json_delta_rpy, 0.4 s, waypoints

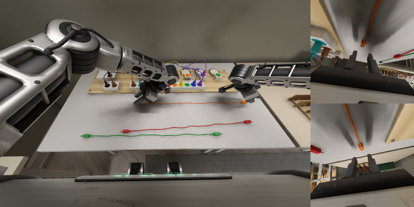R 431 -483 50, 0 -71 -71, 100 0 0, 32. L 429 86 50, -1 71 -70, -100 -1 0, 32. Base. Head -1 55. Camera 112 -1 463, 57 -1 -82, -1 -100 0

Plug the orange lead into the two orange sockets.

{"right": {"position": {"x": 2.0, "y": 2.0, "z": -6.0}, "rotation": {"roll": 0.2, "pitch": -0.2, "yaw": 0.0}, "grip": 0.22}, "left": {"position": {"x": 2.0, "y": -2.0, "z": -6.0}, "rotation": {"roll": -0.2, "pitch": -0.1, "yaw": 0.0}, "grip": 0.22}}
